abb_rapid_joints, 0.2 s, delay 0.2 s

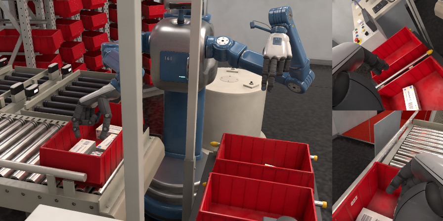R joints 97 0 -87 36 -134 91 -53, 1065 -102 281, 51 6 -86, 11 -99 0, 47, tips 22 19 177, 21 113 178, 9 62 105, -14 57 94, -30 56 85. L joints 61 64 -12 111 72 -111 25, 621 510 398, 0 0 -100, -100 0 0, 136, tips 21 16 175, 34 -148 177, 9 -149 178, -14 -57 94, -30 -56 85. Torso joints 270. Camera 2142 467 926, -88 -23 -42, -26 97 1
T_ROB_R: MoveAbsJ [97.0,0.3,-87.4,35.9,-134.3,91.4,-53.4], vmax, fine, tool0;
T_ROB_R: g_MoveTo 46.9;
T_ROB_R: Set_thumb [21.7,19.3,176.9];
T_ROB_R: Set_index [21.4,113.2,178.2];
T_ROB_R: Set_middle [8.7,61.9,105.4];
T_ROB_R: Set_ring [-14.1,56.7,94.0];
T_ROB_R: Set_little [-30.0,55.7,85.0];
T_ROB_L: MoveAbsJ [61.2,64.3,-11.8,110.7,71.9,-110.8,25.3], vmax, fine, tool0;
T_ROB_L: g_MoveTo 136.3;
T_ROB_L: Set_thumb [21.4,15.8,175.2];
T_ROB_L: Set_index [33.9,-148.0,177.3];
T_ROB_L: Set_middle [8.8,-149.0,177.9];
T_ROB_L: Set_ring [-13.8,-56.9,94.0];
T_ROB_L: Set_little [-30.4,-55.7,85.1];
Set_torso [270.5];

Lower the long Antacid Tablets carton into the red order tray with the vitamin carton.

T_ROB_R: MoveAbsJ [92.4,0.9,-89.5,37.9,-135.6,89.1,-48.6], vmax, fine, tool0;
T_ROB_R: g_MoveTo 47.2;
T_ROB_R: Set_thumb [21.7,19.2,176.9];
T_ROB_R: Set_index [21.4,113.8,178.3];
T_ROB_R: Set_middle [8.5,61.9,106.0];
T_ROB_R: Set_ring [-14.2,56.9,93.2];
T_ROB_R: Set_little [-29.5,55.7,85.1];
T_ROB_L: Set_thumb [21.3,15.4,175.3];
T_ROB_L: Set_index [34.1,-149.2,177.1];
T_ROB_L: Set_ring [-14.3,-56.7,94.3];
T_ROB_L: Set_little [-30.5,-55.4,85.0];
